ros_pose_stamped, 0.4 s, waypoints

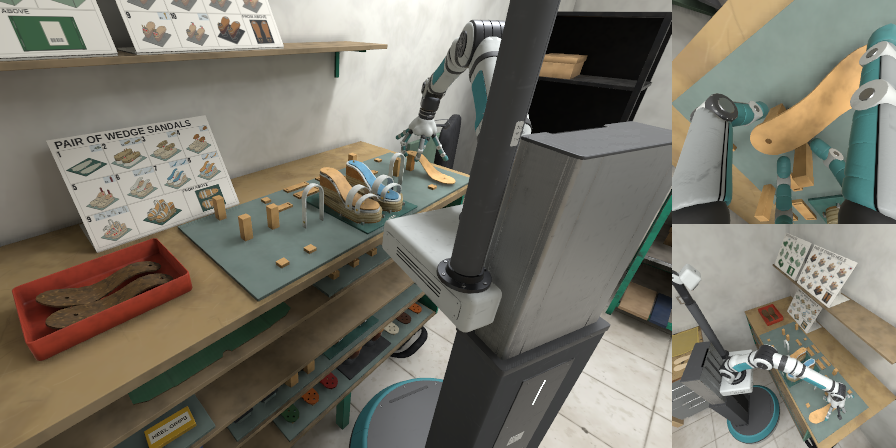R 701 -246 87, 17 3 -99, -44 90 -5, 66, tips 0 -41 146, 111 -36 131, 24 34 147, -24 33 147, -113 -36 129. Base. Camera -402 577 543, 79 -35 -51, -39 -92 2
pose: {position: {x: 0.7013, y: -0.2460, z: 0.0873}, orientation: {x: -0.228, y: 0.970, z: -0.005, w: 0.085}}
gripper: {position: 0.0664}
thumb: {thumb_x: 0.0000, thumb_y: -0.0413, thumb_z: 0.1462}
index: {index_x: 0.1110, index_y: -0.0361, index_z: 0.1310}
middle: {middle_x: 0.0245, middle_y: 0.0335, middle_z: 0.1466}
ring: {ring_x: -0.0243, ring_y: 0.0329, ring_z: 0.1466}
little: {little_x: -0.1128, little_y: -0.0364, little_z: 0.1293}
base: {forward: 0.0000, left: 0.0000, turn_left: 0.000}

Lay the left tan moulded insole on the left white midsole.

pose: {position: {x: 0.7013, y: -0.2462, z: 0.0875}, orientation: {x: -0.224, y: 0.971, z: -0.007, w: 0.080}}
gripper: {position: 0.0558}
thumb: {thumb_x: 0.0000, thumb_y: -0.0362, thumb_z: 0.1462}
index: {index_x: 0.1126, index_y: -0.0365, index_z: 0.1298}
middle: {middle_x: 0.0207, middle_y: 0.0286, middle_z: 0.1466}
ring: {ring_x: -0.0205, ring_y: 0.0280, ring_z: 0.1466}
little: {little_x: -0.1130, little_y: -0.0363, little_z: 0.1296}
